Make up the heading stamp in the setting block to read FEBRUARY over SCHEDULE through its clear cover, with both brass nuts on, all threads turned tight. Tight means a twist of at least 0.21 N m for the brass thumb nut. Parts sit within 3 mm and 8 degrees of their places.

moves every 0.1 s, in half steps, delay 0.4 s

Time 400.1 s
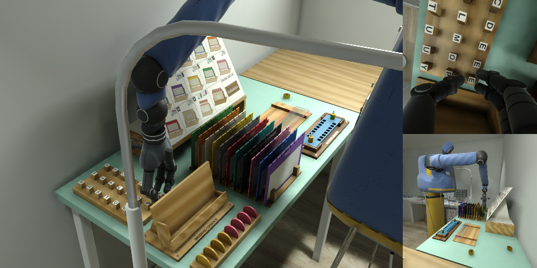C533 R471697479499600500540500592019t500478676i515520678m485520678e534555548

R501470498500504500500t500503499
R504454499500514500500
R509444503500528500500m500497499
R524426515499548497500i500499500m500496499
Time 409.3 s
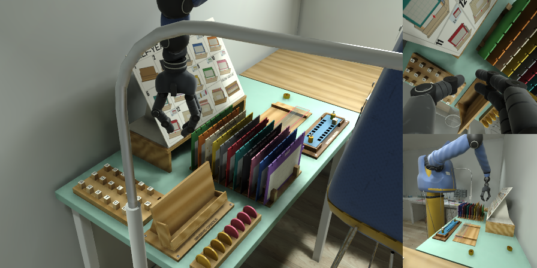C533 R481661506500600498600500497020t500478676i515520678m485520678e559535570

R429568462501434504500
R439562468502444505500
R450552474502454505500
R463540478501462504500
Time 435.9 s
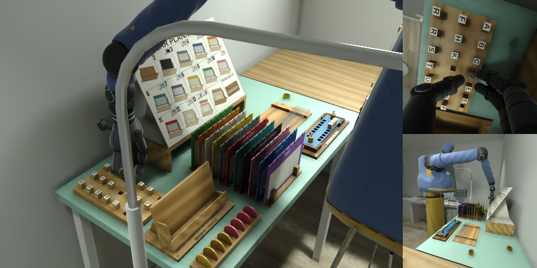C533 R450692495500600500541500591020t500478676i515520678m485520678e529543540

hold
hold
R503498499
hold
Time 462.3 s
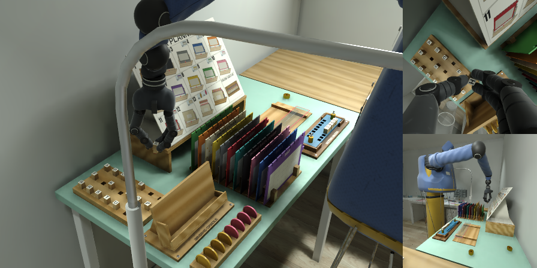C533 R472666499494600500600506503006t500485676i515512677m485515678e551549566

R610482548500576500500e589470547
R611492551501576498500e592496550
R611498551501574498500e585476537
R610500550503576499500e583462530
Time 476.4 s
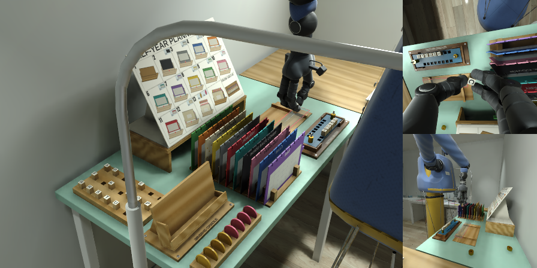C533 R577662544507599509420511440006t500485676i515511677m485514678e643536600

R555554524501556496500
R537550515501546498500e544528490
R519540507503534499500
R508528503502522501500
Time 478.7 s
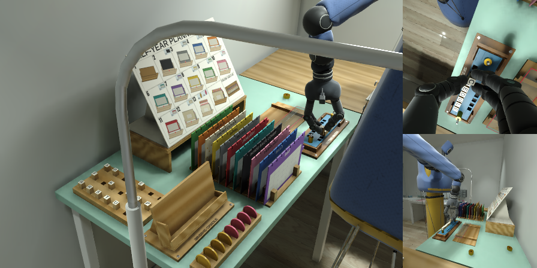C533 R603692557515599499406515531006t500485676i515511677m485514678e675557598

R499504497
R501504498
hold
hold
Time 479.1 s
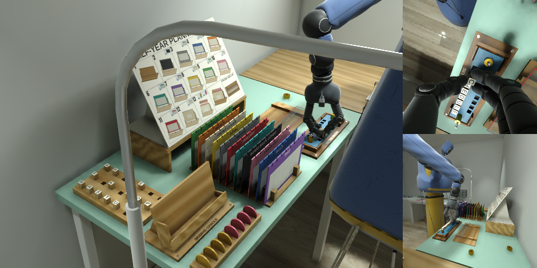C533 R603694557515599499406515531006t500485676i515511677m485514678e675558598

Rt500502500m500495498
Rt500501500m500498499
Rt500500499i500501500m500501500
Rt500499499i500502500m500502500
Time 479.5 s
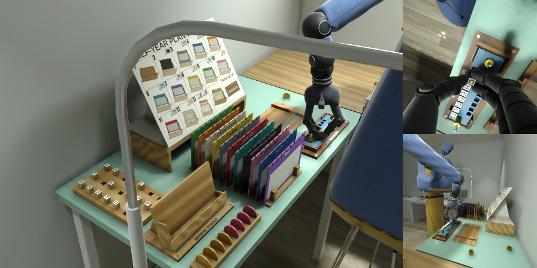C533 R603696557515599499406515531006t500485676i515511677m485514678e675558598

Rt500497500i500504500m500503500
Rm500503500
hold
Ri500504500
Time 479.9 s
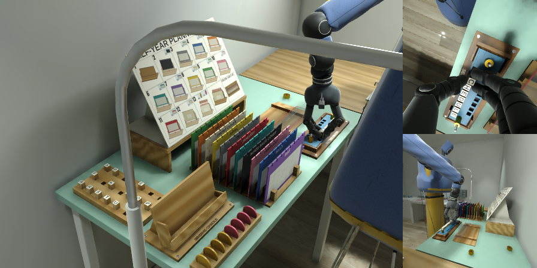C533 R603696557515599499406515531007t500484676i515511677m485515678e675558598

Rt500499500
R499486497t500497500i500505500m500502500
R499468497i500503501
R492448493502486501500e507472498
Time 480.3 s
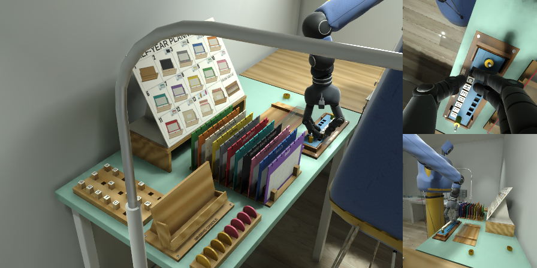C533 R603696557515599499406515531012t500482676i515515677m485518678e675558598

R478432486502466501500t500499501i500501501e486464503
R455420477500448500500e457458508
R431414467499432502500e431452509
R414414461499424502500e407446509
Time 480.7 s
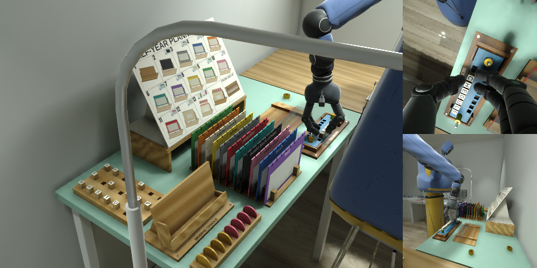C533 R603692558515599499406514531018t500479676i515519677m485519678e676557598

R411416457500422500500
R406430454499420502500
R399450451497420501500e391462495
R392470451497420501500e383472490
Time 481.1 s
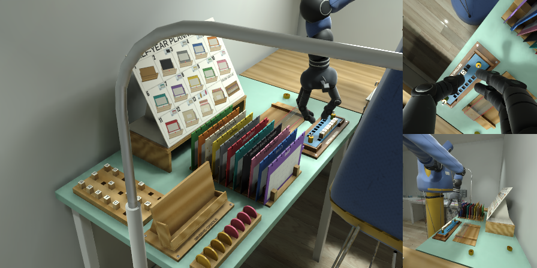C533 R593676553512599504401512493020t500478677i515520678m485520678e666547599

R387486447497422501500e383486488
R385496446497424501500e388496485
R385498446497422501500e396498482
R385496448495420502500e408502478
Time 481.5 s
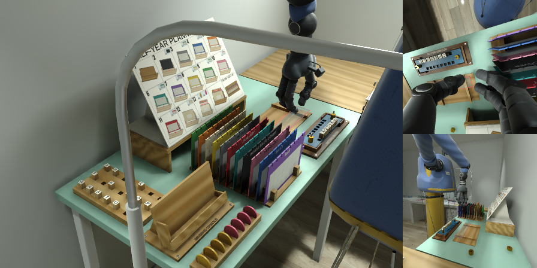C533 R572661544506599510423511437020t500478677i515520678m485520678e640536600

R385496448495422502500e413504475
R387498449497424501500e414504473
R387496449497422501500e414502467
R385496448497422501500e420498467
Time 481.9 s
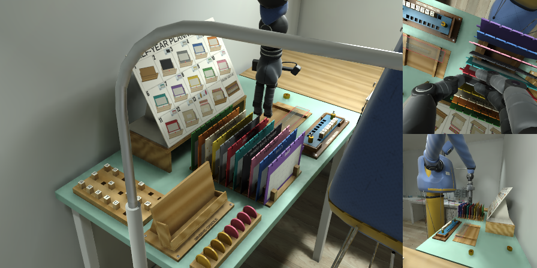C533 R543659531500599510481510402020t500478677i515520678m485520678e607532594

R385496448497422501500e420500463
R385498448497422501500e421500459
R384500450498424499500e419502454
R386508451498424499500e415506446
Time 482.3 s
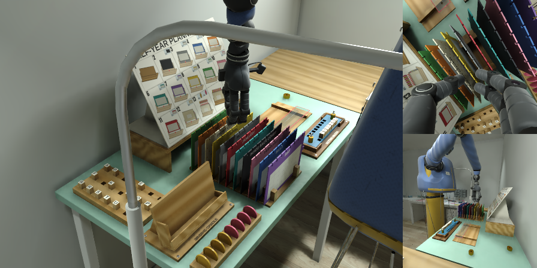C533 R520659521496600507533508406020t500478677i515520678m485520678e590532588

R387518449500422500500e412508438
R389528449499422502500e415510435
R392536453500422500500
R394544453500422500500
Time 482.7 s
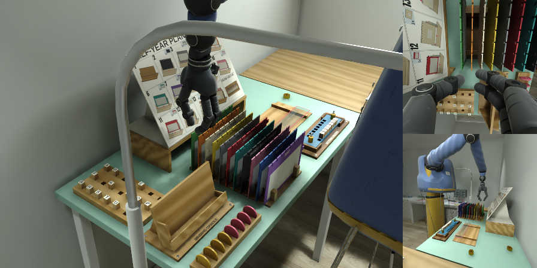C533 R494659510495600502581505442020t500478677i515520678m485520678e569531577

R397552455502424501500
R400556458502424501500
R399558455501422503500e416528396
R407556458501428503500
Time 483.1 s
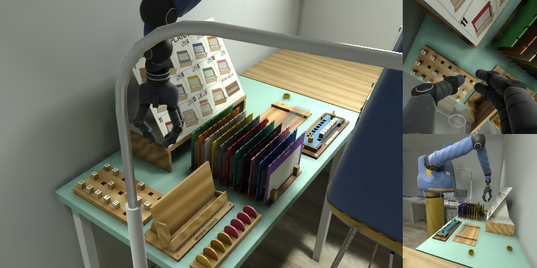C533 R469665498497600499600503499020t500478677i515520678m485520678e548532560

R415550463503434503500e439546410
R430542471503444503500e457570438
R444536478503454503500e471578458
R464532487503466503500e482566474
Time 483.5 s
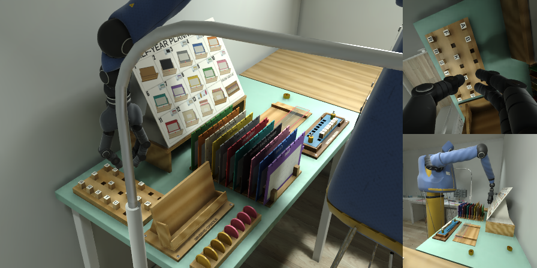C533 R443680487500600498579501562020t500478677i515520678m485520678e525539532

R485528495501478503500e491544484
R498516499501488503500e498524495
R502506501e499516502
hold
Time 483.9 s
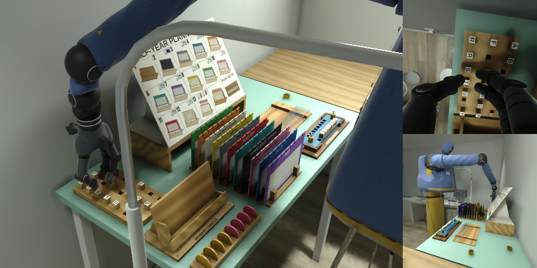C533 R430688481500600499551501586020t500478677i515520678m485520678e518550522

R502496501
R503498499500500500500
R503498499
R502500501
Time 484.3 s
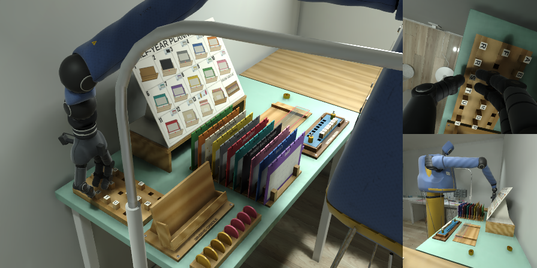C533 R427692480499600500540500592020t500478677i515520678m485520678e517556520

R504508501
R504518499
R503520499e497528497
R502516501t500506500i500495500m500495500e498530499
R503510499e496524499
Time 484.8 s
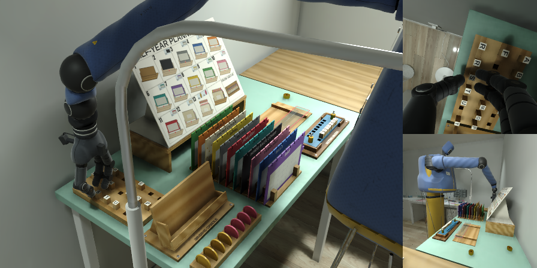C533 R427693480499600500540501592020t500478677i515520678m485520678e517556521

R503504499500498500500t500506500i500494500
Rt500502499i500499499m500499500
R501494498t500504498i500497499m500497499
R501484498t500505498i500496499m500496499
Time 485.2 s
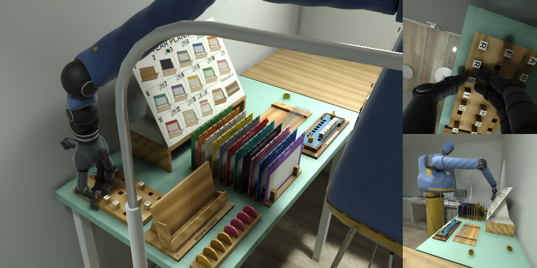C533 R428697481499600500541501591015t500481677i515519678m485518678e517560521

R503468499500504500500
R509454503502516501500i500498499
R525446507502532501500m500495498
R556444520499552502500i500499499
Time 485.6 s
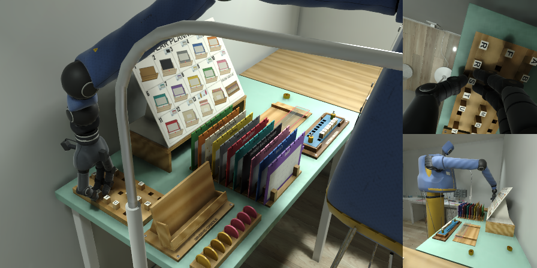C533 R428697481499600500540501592008t500485676i515515678m485516678e517561521

R587446536499566502500
R603444544500574500500
R608444543500578500500
R610444544500580500500
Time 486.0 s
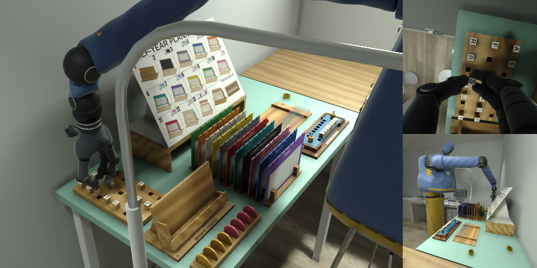C533 R434686483498600501561501579006t500486676i515513677m485515678e523554531

R608444541501580498500
R607444540501578496500e570480570
R602448541501576496500e565448555
R602450541501576496500e562414541
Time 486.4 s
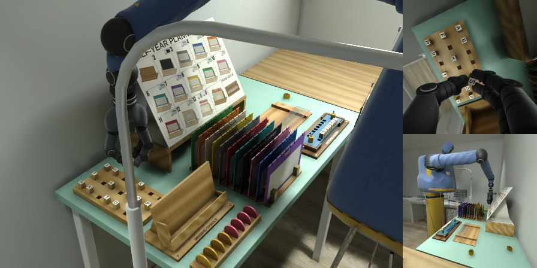C533 R454675492496600502592503539006t500486676i515513677m485515678e535552550

R606452542501576496500e565390532
R612460544501578496500e573410535
R617472546501580496500e581432540
R618486549500582494500e587468548
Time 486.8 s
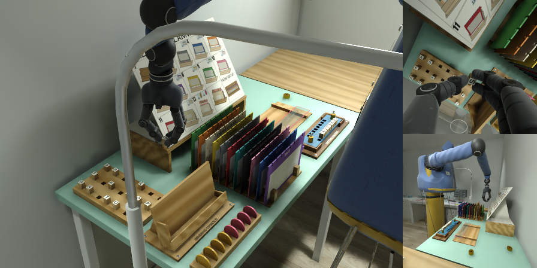C533 R478663502497600504598504480006t500486676i515513677m485515678e552545567

R620494550500582494500e593502555
R620500550500580494500e602514558
R620500550499580496500e614514556
R620500545499580496500e620518552
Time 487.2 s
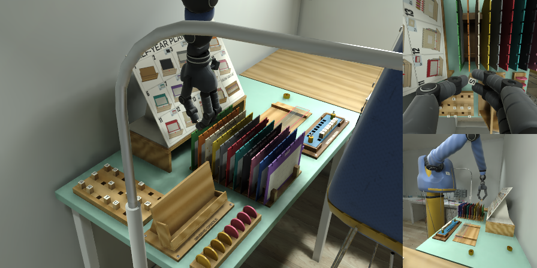C533 R503655513500600506569504428006t500486676i515513677m485515678e569525575

R622500546500580494500e627522548
R619500547500578494500e636522542
R617500548500578494500e643516534
R613506547499578496500e645506522
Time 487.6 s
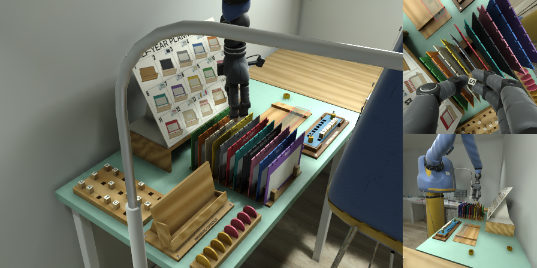C533 R529656524505600503514502401006t500486676i515513677m485515678e592525587

R608512543499576496500e647518517
R603528539499576496500e645538512
R598546540499578496500e645554505
R597562539498578495500e647566498
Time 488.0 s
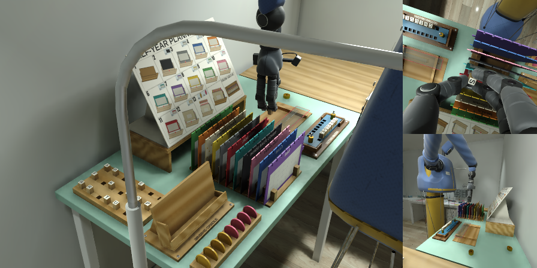C533 R556656535508600498455502411006t500486676i515513677m485515678e623529597

R593574536497576497500e641566487
R586574533499574497500
R576568530501568498500
R560560522500558500500
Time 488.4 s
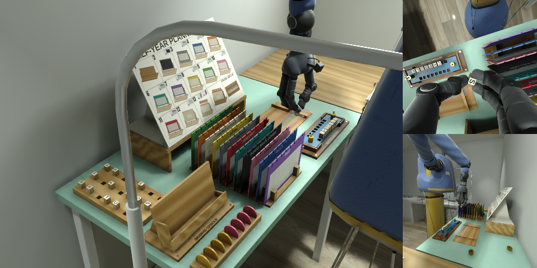C533 R578665545507599492412502452006t500486676i515513677m485515678e655536599

R543554516500548500500e583554475
R524544509500536500500e555546482
R512532502500524500500e534528489
R503516499502512501500e517516493
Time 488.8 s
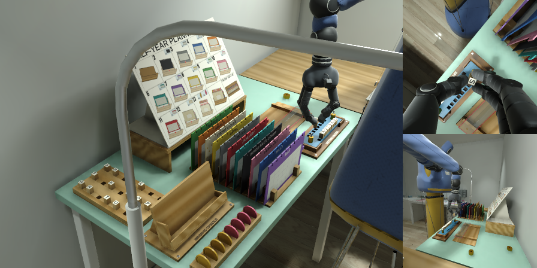C533 R597681553503599487400503505006t500486676i515513677m485515678e684550596

R499504497502504501500e512508496
hold
hold
R501498498
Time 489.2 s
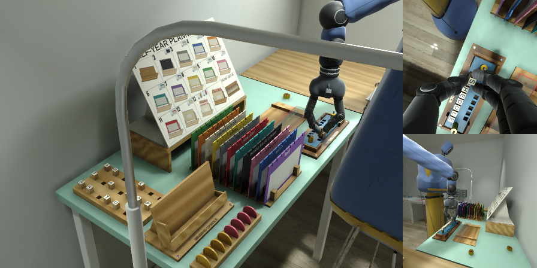C533 R602691555500599486405504529006t500486676i515513677m485515678e695559592

R501504496
R501508496
R501508498
R501508498502502501500
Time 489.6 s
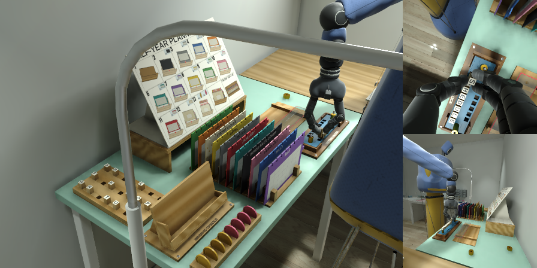C533 R602691555499599487405503530006t500486676i515513677m485515678e696559592

R501506496
R499506496
R499506496
R499504496
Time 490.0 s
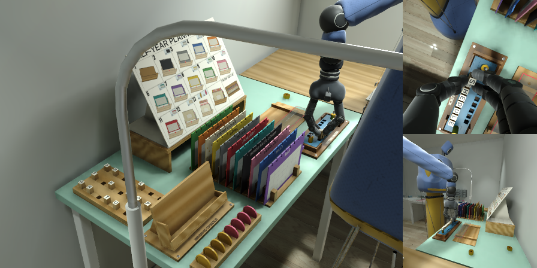C533 R602694555499599487405503531006t500486676i515513677m485515678e695560592

hold
hold
Rt500502499
Rt500501500m500499500
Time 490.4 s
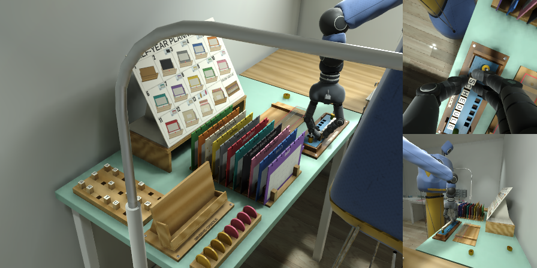C533 R602695555499599487405503531006t500486676i515513677m485515678e695561592

Rt500499500i500501500m500501500
Rt500498500i500503500m500502500
Rt500497500i500504500m500504500
Rt500497500m500503500
Ri500503500
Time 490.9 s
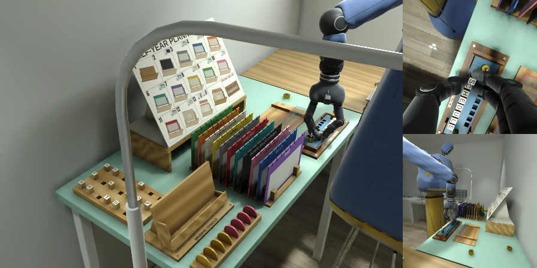C533 R602695555499599487405503531006t500485676i515512677m485515678e695561592

Rm500499500
Rt500498500i500504501m500501500
R501480498
R499460497500496500500i500504501m500501500
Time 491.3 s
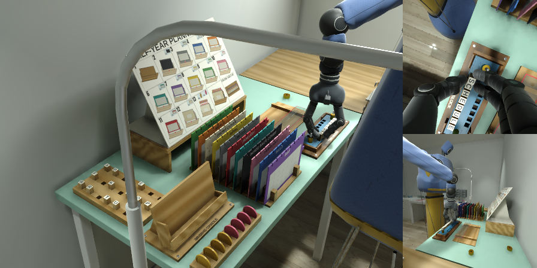C533 R602695555499599487405503531012t500482676i515515677m485519678e695561592

R488444493500480500500t500499500i500502500
R472434490500462500500t500498500
R442424483503442499500m500501500
R419418477503426499500i500500501e387450536
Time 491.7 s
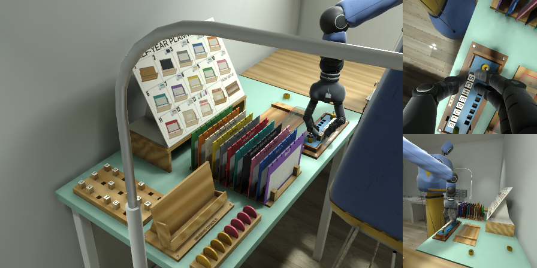C533 R602693555499599487405503531016t500480676i515519677m485519678e696561592

R409418476503422499500e370440532
R408420473502422501500i500500501e376440521
R405432470502420501500e369448515
R399446468502420501500e359456507
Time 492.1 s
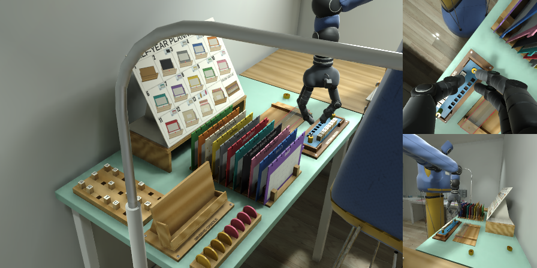C533 R593678552502599489400502496019t500479676i515520677m485520678e688556595

R393470461502422501500e354466503
R395492454501424503500e358482494
R398498442501424504500e357486483
R405498428501422503500e361490478
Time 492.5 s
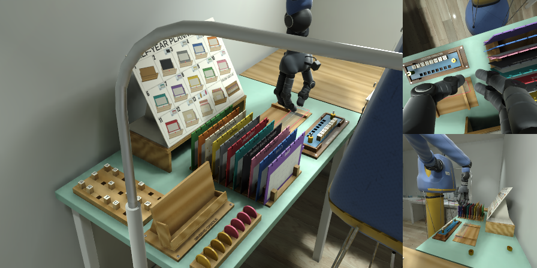C533 R571661547507600494421502439020t500478676i515520678m485520678e658542600

R408496420501422504500e365490468
R408496418499422504500e375490464
R406498417499422504500e381494459
R406500417499422504500e383498452
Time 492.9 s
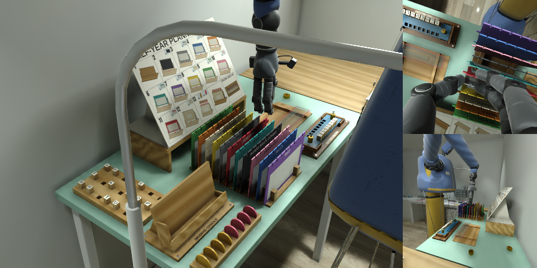C533 R546660534508600500478502403020t500478676i515520678m485520678e615535596

R408498420499422504500e393494449
R409498421499422504500e401494445
R409500421497422503500e408498443
R408502418497420503500e410500438
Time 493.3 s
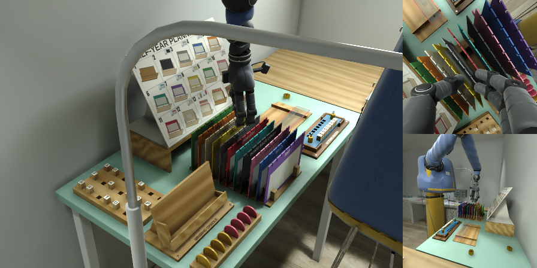C533 R527660518506600504530502405020t500478676i515520678m485520678e592533589

R408506420497422503500e416502438
R409508421497422503500e421504436
R408512420497422501500e421508431
R409516423497422501500e426504429
